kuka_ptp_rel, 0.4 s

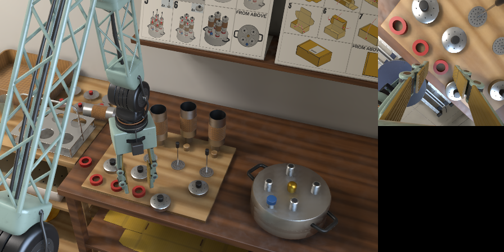R joints 4 33 141 1 6 -43, 511 -35 62, 0 0 -100, 61 -79 0, 64. Torso joints 72. Camera -392 -537 1145, 72 27 -64, 34 -94 0

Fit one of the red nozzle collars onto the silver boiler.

PTP_REL {A1 -0.06, A2 2.04, A3 0.37, A4 1.19, A5 -2.45, A6 -1.14}
